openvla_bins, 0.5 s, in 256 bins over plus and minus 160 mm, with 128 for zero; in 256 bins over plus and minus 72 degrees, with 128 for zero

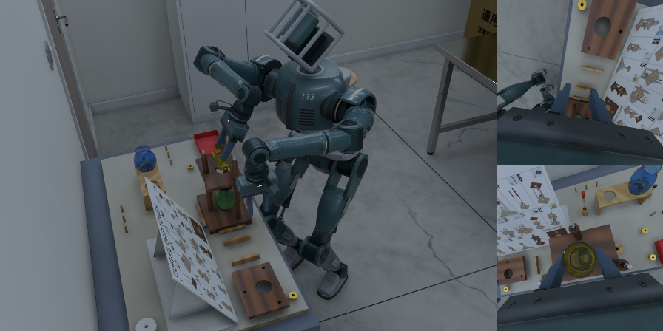R -88 -48 1651, -43 80 42, -31 -57 76, 57. L 28 127 1504, 4 79 61, -95 22 -22, 36. Base. Camera 1252, -5 -79 -61

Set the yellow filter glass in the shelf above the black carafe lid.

129 157 150 128 128 128 124 128 128 128 128 128 128 83 128 128 128
